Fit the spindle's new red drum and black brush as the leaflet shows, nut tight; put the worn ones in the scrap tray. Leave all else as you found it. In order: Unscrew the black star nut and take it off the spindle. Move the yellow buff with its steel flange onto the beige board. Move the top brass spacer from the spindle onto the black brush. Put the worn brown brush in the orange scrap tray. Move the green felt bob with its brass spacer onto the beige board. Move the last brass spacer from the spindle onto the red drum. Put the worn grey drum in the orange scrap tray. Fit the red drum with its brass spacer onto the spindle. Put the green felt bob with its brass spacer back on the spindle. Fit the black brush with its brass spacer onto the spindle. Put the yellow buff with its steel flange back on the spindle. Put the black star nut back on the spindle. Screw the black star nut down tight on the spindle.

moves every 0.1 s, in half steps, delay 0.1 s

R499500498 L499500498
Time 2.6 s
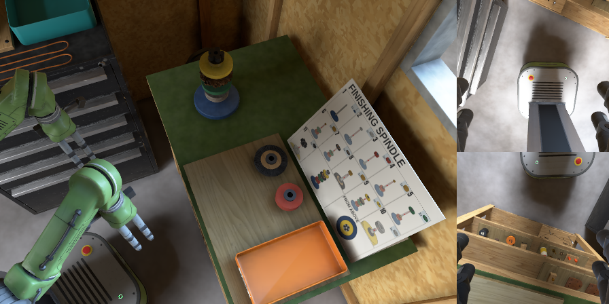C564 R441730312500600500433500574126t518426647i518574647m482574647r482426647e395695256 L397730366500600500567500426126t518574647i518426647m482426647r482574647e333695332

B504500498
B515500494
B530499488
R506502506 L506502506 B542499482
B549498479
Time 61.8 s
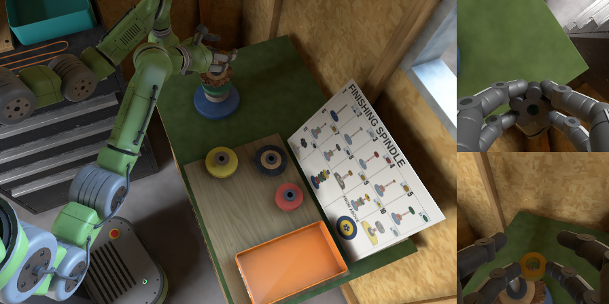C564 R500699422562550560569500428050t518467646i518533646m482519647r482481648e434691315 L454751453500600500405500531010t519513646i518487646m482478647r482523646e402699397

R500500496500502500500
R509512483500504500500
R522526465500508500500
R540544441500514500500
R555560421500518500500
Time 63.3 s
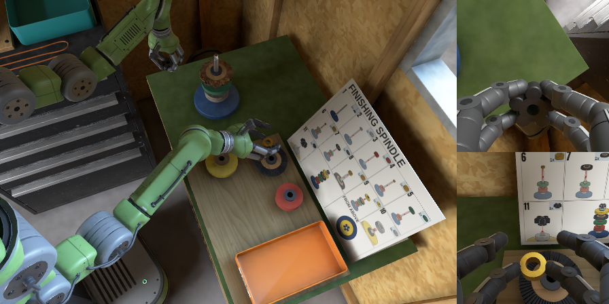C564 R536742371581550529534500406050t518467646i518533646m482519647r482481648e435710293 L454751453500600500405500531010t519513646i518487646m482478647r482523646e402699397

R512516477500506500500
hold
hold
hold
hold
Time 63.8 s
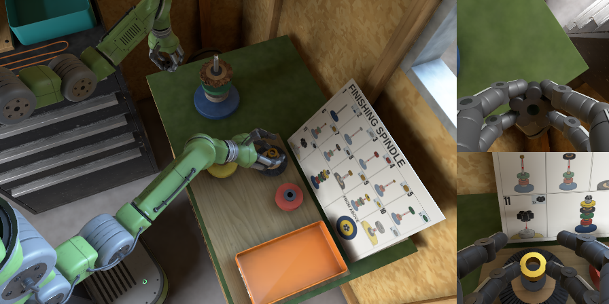C564 R538744368582550527532500405050t518467646i518533646m482519647r482481648e435710293 L454751453500600500405500531010t519513646i518487646m482478647r482523646e402699397

hold
R502512499
R502524499
R502532499
R499530498
R499524498 Lt500490495
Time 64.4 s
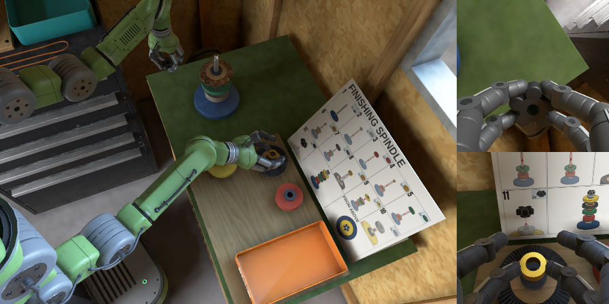C564 R539749369582550527531500405050t518467646i518533646m482519647r482481648e436712294 L454751453500600500405500531010t519513646i518487646m482478647r482523646e402699397

R499516498
R499506498
hold
hold
Rt500480501i500519501m500514501r500486501
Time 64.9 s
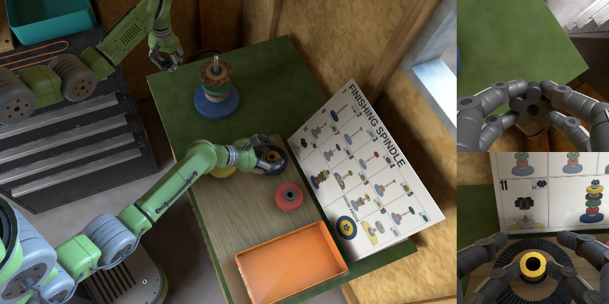C564 R539752369582550527532500405050t518467646i518533646m482519647r482481648e436712294 L454751453500600500405500531010t519513645i518487646m482478647r482523646e402699397

Rt500483502m500519503r500481503
Rt500486501i500517500m500519502r500481502
Rt500490501i500512500m500519501r500481501
Rt500491500i500509500m500520499r500480499
Rt500491500i500507500m500520498r500480498
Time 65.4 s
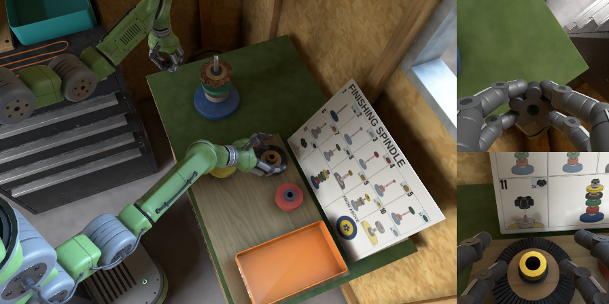C564 R539753369582550527532500405092t518446648i518554648m482542650r482458650e436712294 L454751453500600500405500531010t519513645i518487646m482478647r482523646e402699397

Rt500491500i500507500m500517498r500483498
Rt500492500i500506500m500512498r500488498
Rt500492499i500506500m500509499r500491499
Rt500492499i500506500m500507500r500493500
Rt500492498i500506499m500506499r500494499
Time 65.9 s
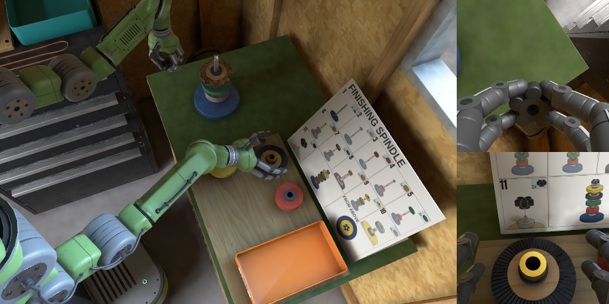C564 R539752369582550527532500405114t518434648i518563648m482563648r482437648e436712294 L454751453500600500405500531010t519513645i518487646m482478647r482523646e402699397

Rt500496499i500506499m500506499r500494499
R499494498i500505499m500505499r500495499
R499476498
R496454500
R481430506502496499500
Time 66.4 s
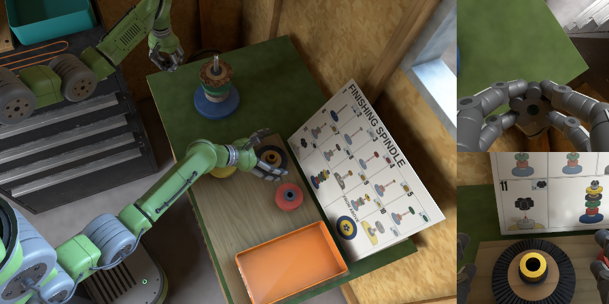C564 R539750369582550527532500405126t518427647i518572647m482572647r482428647e436711293 L454751453500600500405500531010t519513645i518487646m482478647r482523646e402699397

R459418516500492500500 Lt499491496i501512495m501530486r501472487
R429416533500486500500
R404426546500482500500
R393436555500480500500
R393438559500478500500
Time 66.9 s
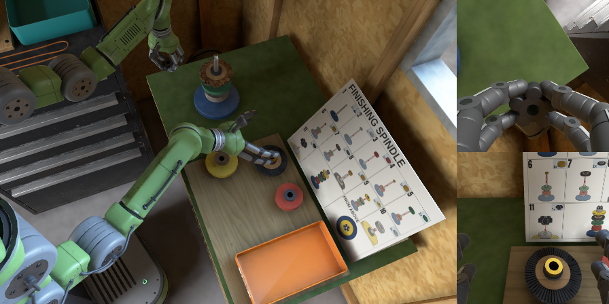C564 R523731377579550536541500409126t518427647i518572646m482572647r482428647e429708290 L454751453500600500405500531010t518513645i518487646m482478647r482523646e402699397

R397440569500478500500
R402446580500476500500
R410454594500476500500
R419458602501478502500
R427462603501478502500
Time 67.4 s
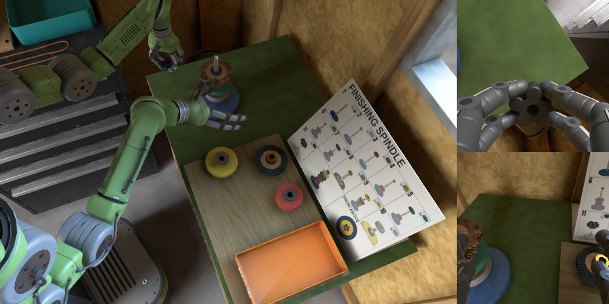C564 R501718395572550549557499418126t518427647i518572646m482572647r482428647e427705294 L454751453500600500405500531010t518513645i518487646m482478647r482523646e402699397

R433468597500480500500
R448474575500484500500
R464482550501488502500
R483490523
R494496506
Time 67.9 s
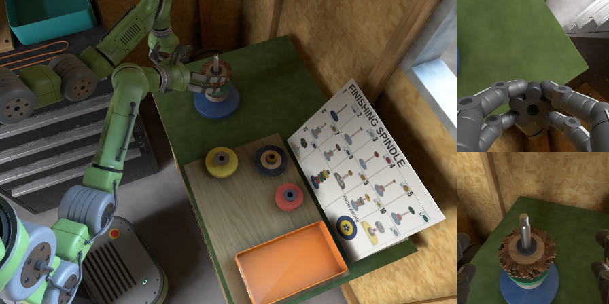C564 R485711418563550559568500427126t518427647i518572646m482572647r482428647e427699309 L454751453500600500405500531010t518513645i518487646m482478647r482523646e402699397

hold
hold
R507510505
R517524514
R526540522
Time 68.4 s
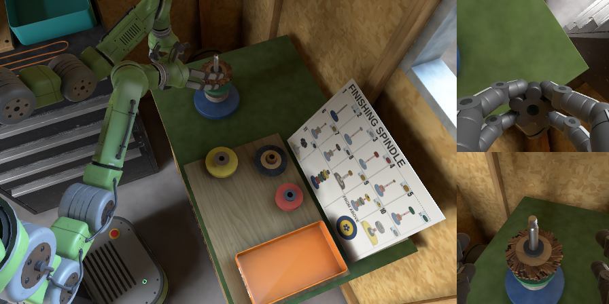C564 R486712419563550560569500427126t518427647i518572646m482572647r482428647e428699310 L454751453500600500405500531010t518513645i518487646m482478647r482523646e402699397

R532546528
R532550528
R530546525
R522536520
R514524513
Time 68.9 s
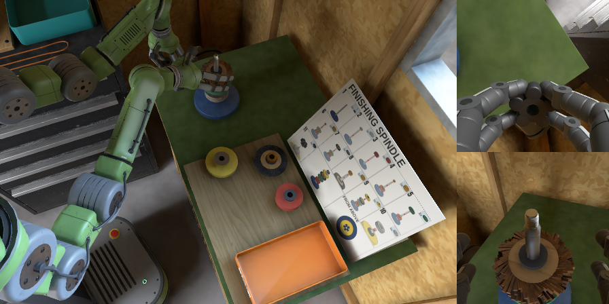C564 R494723426563550559569500427126t518427647i518572646m482572647r482428647e431700315 L454751453500600500405500531010t518513645i518487646m482478647r482523646e402699397

R507512505
hold
hold
hold
Rm500494501r500505500
Rm500487503r500513503
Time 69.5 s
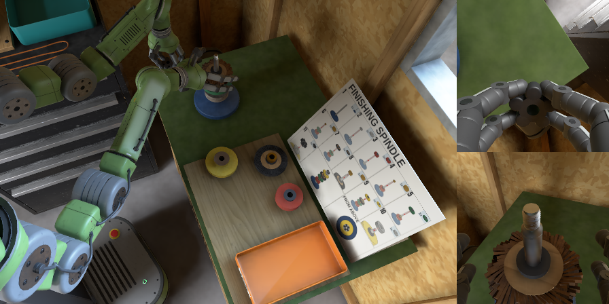C564 R496727428563550560569500427126t518427647i518572646m482572647r482428647e432700317 L454751453500600500405500531010t518513645i518487646m482478647r482523646e402699397

Rm500487503r500513503
Rm500488502r500513502
Rm500491501r500509501
Rm500493500r500507500
Rm500492500r500508500
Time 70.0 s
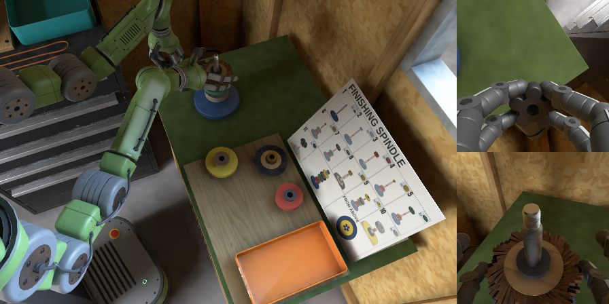C564 R496727428563550560569500427126t518427647i518572646m482557649r482443649e432700317 L454751453500600500405500531010t518513645i518487646m482478647r482523646e402699397

Rm500492500r500509500
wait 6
R500496496
hold
hold
hold
R498476497
R498450497
R498420497e503466505 Le504500503
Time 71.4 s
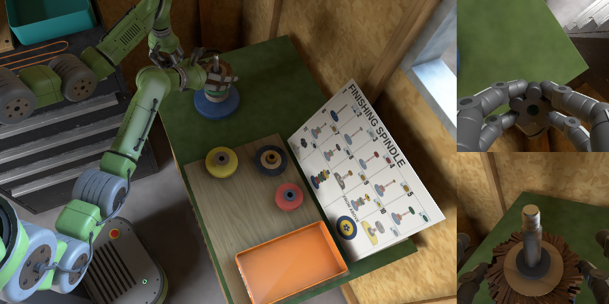C564 R496724428563550560569500427126t518427647i518572646m482557649r482444648e432699317 L454751453500600500405500531010t518513645i518487646m482478647r482523646e402699397

R500404496
R500394496
R499396494
R504412486
R509436479
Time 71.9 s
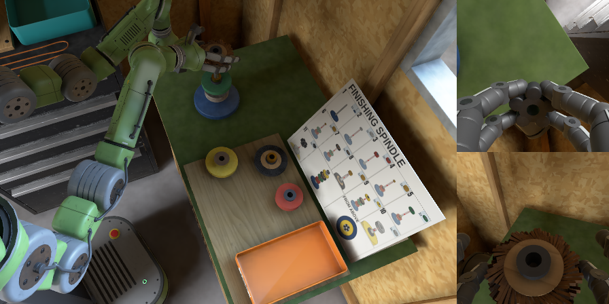C564 R496703428563550560569500428126t518427647i518572646m482557649r482444648e433691319 L454751453500600500405500531010t518513645i518487646m482478647r482523646e402699397

R516472466
R516496463
R512506473
hold
hold
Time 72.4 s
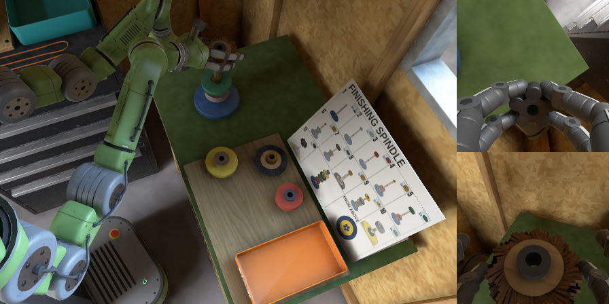C564 R499695422563550560569500428126t518427647i518572646m482557649r482444648e434690316 L454751453500600500405500531010t518513645i518487646m482478647r482523646e402699397

hold
hold
hold
R498500497
hold
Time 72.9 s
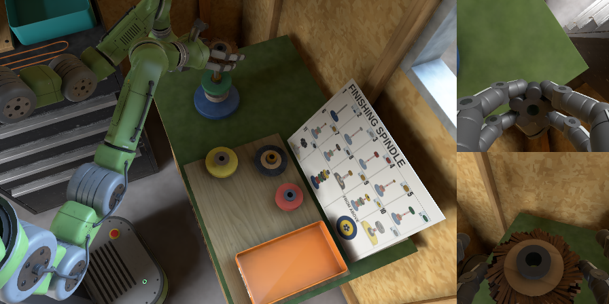C564 R499695422563550560569500427126t518427647i518572646m482557649r482444648e434690316 L454751453500600500405500531010t518513645i518487646m482478647r482523646e402699397

hold
hold
R508506477500506500500
R519514455500514500500
R534526426500524500500
R545534404502532499500
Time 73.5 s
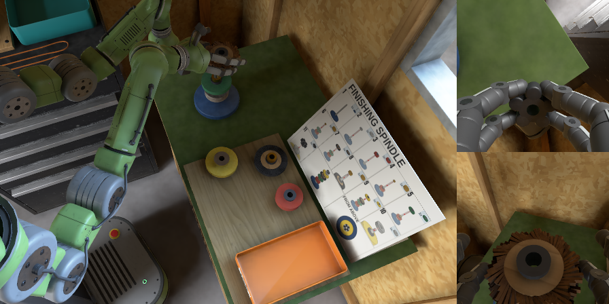C564 R501698416566550556564500423126t518427647i518572646m482557649r482444648e433692312 L454751453500600500405500531010t518513645i518487646m482478647r482523646e402699397

R554542387500536500500
R556544382500538500500
R557544381499540498500
R557544381499542498500
R558544383500542500500
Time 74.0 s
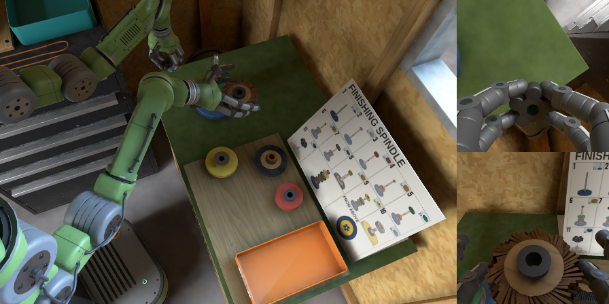C564 R514708390579550535540501409126t518427647i518572646m482557649r482444648e432699301 L454751453500600500405500531010t518513645i518487646m482478647r482523646e402699397

R557544381500542500500
R557544381500540500500 Lt501491496r499473488
R557546381497540499500
R558544383497542499500
R558546383500542500500
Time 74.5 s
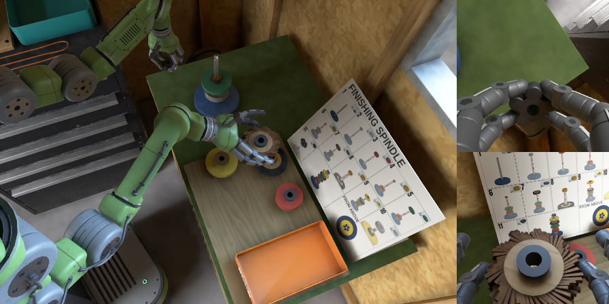C564 R530720357587550503504500400126t518427647i518572646m482557649r482444648e432704292 L454751453500600500405500531010t519513645i518487646m482478647r482523646e402699397

R558544383500540500500
R557544381500540500500
R557544381498542501500
R558546383500542500500
R560544382499540498500
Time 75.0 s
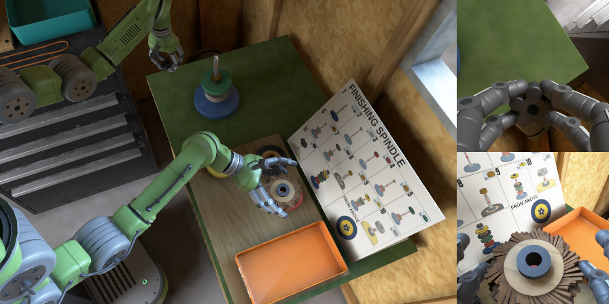C564 R544732326582550473468500405126t518427647i518572646m482557649r482444648e437707290 L454751453500600500405500531010t519513645i518487646m482478647r482523646e402699397

R558544383499540498500
R558542386500538500500
R554538395500536500500
R541530418500528500500
R526518444500518500500
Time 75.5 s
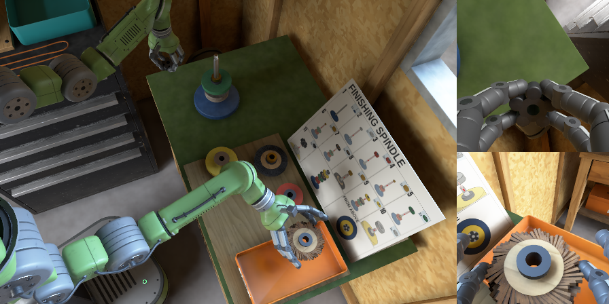C564 R558743298569550448440500420126t518427647i518572646m482557649r482444648e449707291 L454751453500600500405500531010t519513645i518487646m482478647r482523646e402699397

R511508471500510500500
hold
hold
R497498499
hold
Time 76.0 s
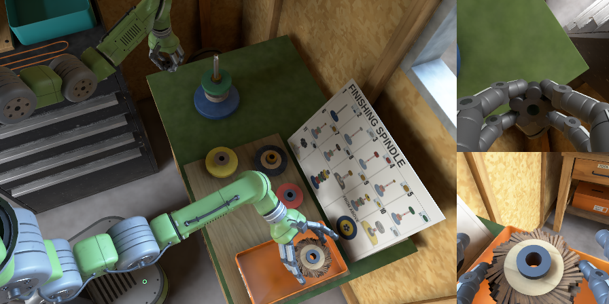C564 R560745292566550444435500424126t518427647i518572646m482557649r482444648e451707291 L454751453500600500405500531010t519513645i518487646m482478647r482523646e402699397

hold
R503510498
R508524498
R508538498
R504540500
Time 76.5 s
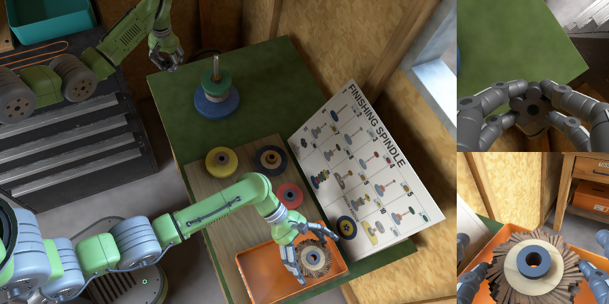C564 R562750292566550443434500424126t518427647i518572646m482557649r482444648e453707292 L454751453500600500405500531010t519513645i518487646m482478647r482523646e402699397

R499538498
R497528499
R497522499
R497514499
R497506499
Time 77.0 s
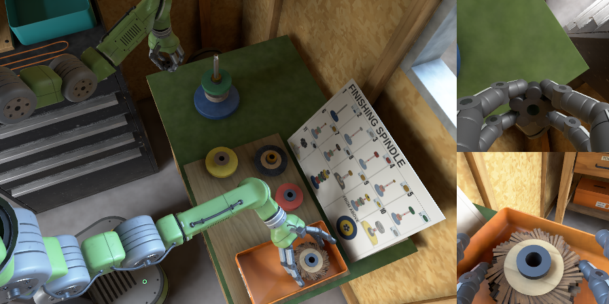C564 R562757292566550443435500424126t518427647i518572646m482557649r482444648e454709292 L454751453500600500405500531010t519513645i518487646m482478647r482523646e402699397

R497502499
hold
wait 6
Rt500509500i500496500m500507500r500493500
Rm500508500r500492500
R497500499i500496500m500509499r500491499
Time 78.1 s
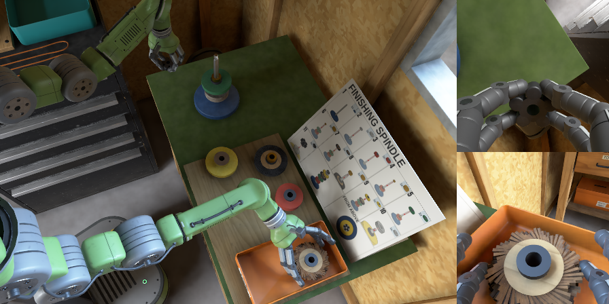C564 R562758292566550444435500424119t518434647i518569647m482562649r482439649e454709292 L454751453500600500405500531010t519513645i518487646m482478647r482523646e402699397

Ri500495500 Lt499491497
Rm500501499r500499499
Rm500499499
Rm500498499r500501499
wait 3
R497476499
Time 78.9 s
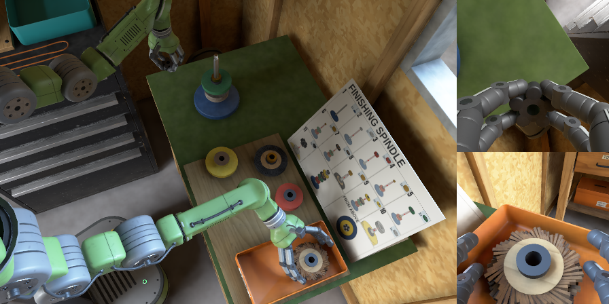C564 R562758292566550444435500424112t518436647i518564647m482564647r482436647e454709292 L454751453500600500405500531010t518513646i518487646m482478647r482523646e402699397

R497454499
R497426502e496478500 Le504500503
R492416507500498500500
R481426524500492500500
R467450544500484500500
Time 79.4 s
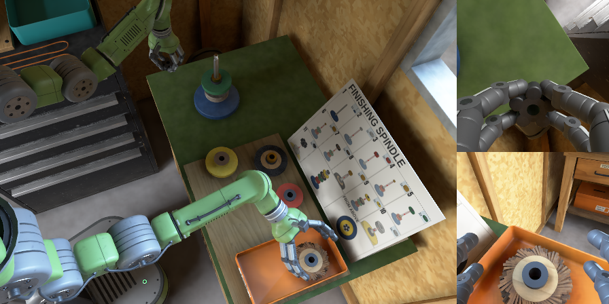C564 R561742295567550446437501422112t518436647i518564647m482564647r482436647e451705291 L454751453500600500405500531010t518513646i518487646m482478647r482523646e402700397

R451470568498476501500
R439478591497468499500
R431482602499464498500
R427484607500462500500
R426484610500462500500
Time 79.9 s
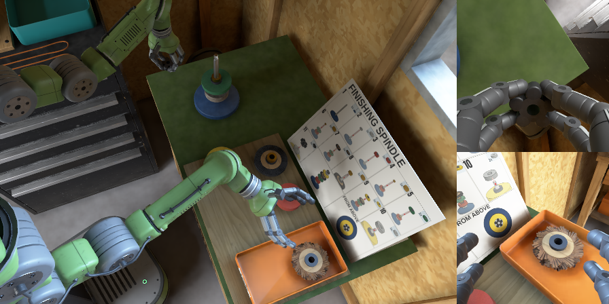C564 R546736318580550466461500408112t518436647i518564647m482564647r482436647e437707289 L454751453500600500405500531010t518513646i518487646m482478647r482523646e402700397

R428484609500462500500
R428484609502462499500
R428484609501460502500
R428482609501460502500
R428482609500460500500
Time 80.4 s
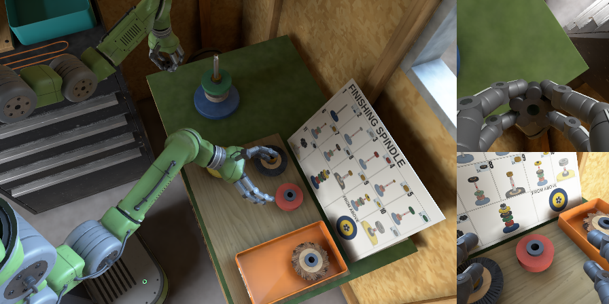C564 R528731348586550494493500400112t518436647i518564647m482564647r482436647e429707289 L454751453500600500405500531010t518513646i518487646m482478647r482523646e402700397

R428484609502460499500
R429484611502460499500
R429482611501460502500
R429482611501460502500
R428482609501460502500
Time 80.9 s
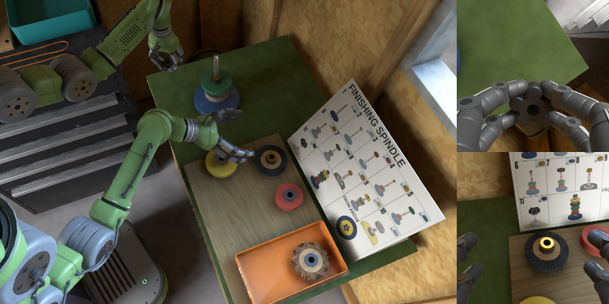C564 R510727377583550523527500404112t518436647i518564647m482564647r482436647e427706292 L454751453500600500405500531010t518513646i518487646m482478647r482523646e402700397

R429484611502460499500
R429482611502460499500
R431482610501460502500
R432484604501462502500e503482542
R437486597501464502500e502480540
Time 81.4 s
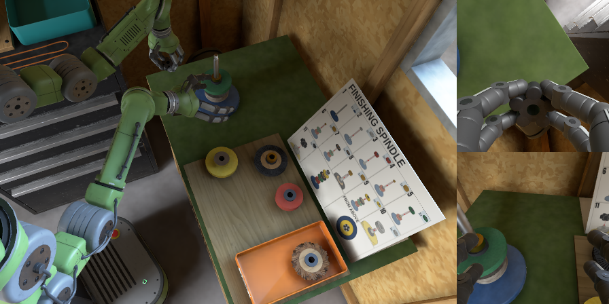C564 R493723406571550549557499418112t518436647i518564647m482564647r482436647e426704302 L454751453500600500405500531010t518513646i518487646m482478647r482523646e402699397

R452488575503472501500e502486533
R468490550503480501500e502492524
R485496522500488500500e502496512
R494496506e503498505
Re501500502
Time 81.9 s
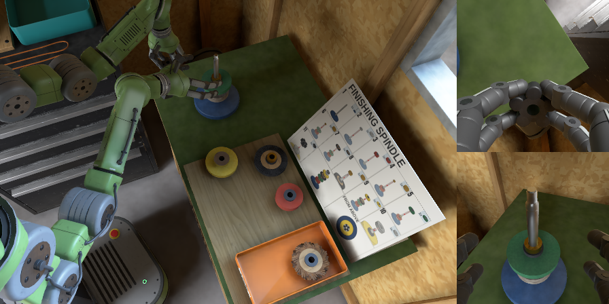C564 R485722419563550559569499428112t518436647i518564647m482564647r482436647e426701307 L454751453500600500405500531010t518513646i518487646m482478647r482523646e402699397

hold
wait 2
R501498497
R503498496
hold
hold
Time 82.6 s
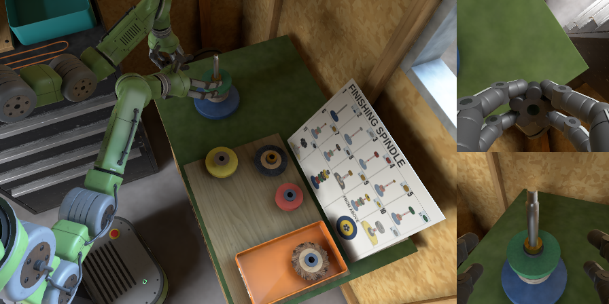C564 R485722418563550560569500428112t518436647i518564647m482564647r482436647e427701307 L454751453500600500405500531010t518513646i518487646m482478647r482523646e402699397

hold
R507510505 Lt500490496r501473489
R517524514
R526538522
R530548529
R531550531
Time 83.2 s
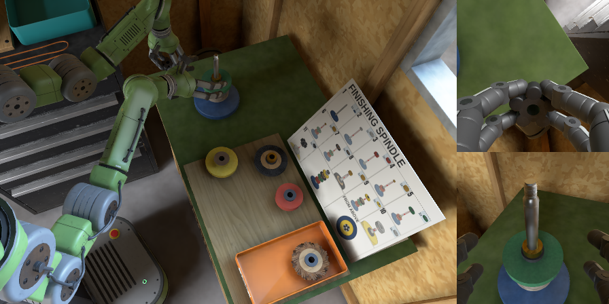C564 R490729423563550559569499427112t518436647i518564647m482564647r482436647e429702312 L454751453500600500405500531010t519513646i518487646m482478647r482523646e402699397

R531546526
R524536519
R516524512
R507512505
hold
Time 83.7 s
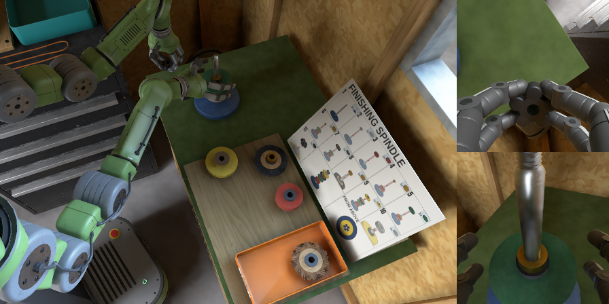C564 R496737428563550560569500428112t518436647i518564647m482564647r482436647e432701317 L454751453500600500405500531010t519513646i518487646m482478647r482523646e402699397

hold
hold
Rm500488501r500513501
Rm500481503r500519503
Rm500481502r500519502
Rm500485500r500516500
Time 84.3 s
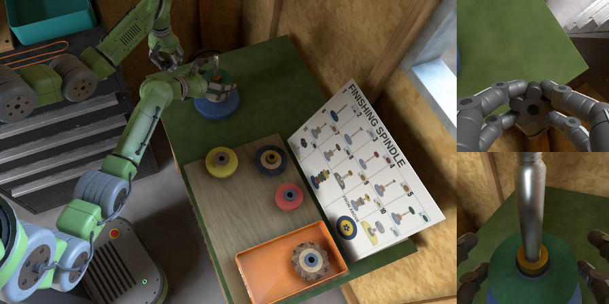C564 R496738428563550560569500428112t518436647i518564647m482553648r482447648e432702317 L454751453500600500405500531010t519513646i518487646m482478647r482523646e402699397

Rm500481500r500519500
hold
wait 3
R498476497
R498450497
R499420498
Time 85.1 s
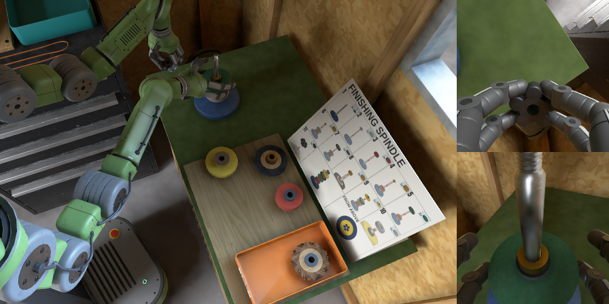C564 R496733428563550560569500428112t518436647i518564647m482552648r482448648e432700317 L454751453500600500405500531010t519513646i518487646m482478647r482523646e402699397

R501402497
R501392497
R500394496
R499394498
R500396496
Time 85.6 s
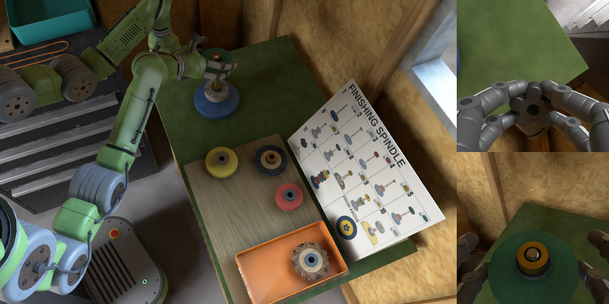C564 R496708428563550560569500428112t518436647i518564647m482552648r482448648e433692319 L454751453500600500405500531010t519513646i518487646m482478647r482523646e402699397

R502414487
R505440476
R507476464
R508498461
R505508472
